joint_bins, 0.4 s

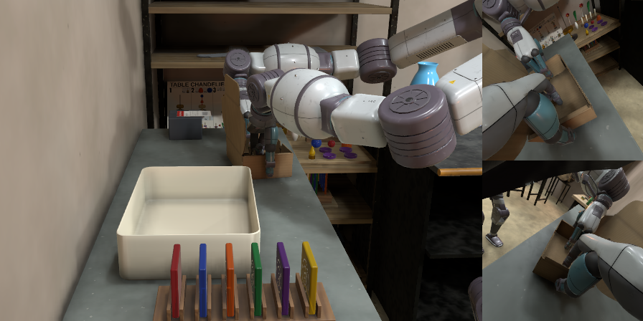R joints 70 32 -47 58 95 -91 -91, 772 -242 37, 0 7 -100, -26 96 7, 8, tips 22 38 152, 24 77 154, 9 57 78. L joints 75 23 -71 83 70 -61 -17, 719 -77 27, -3 8 -100, -34 94 8, 44, tips 25 -13 154, 22 -100 155, 9 -55 93. Torso joints 526. Base. Camera 650 1312 504, 9 -94 -32, -100 -10 1

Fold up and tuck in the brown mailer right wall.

128 128 135 123 138 121 124 0 129 133 127 129 124 127 128 128 128 127 129 128 129 128 128 129 98 127 129 128 128 126 127 128 128 128 129 128 128 128
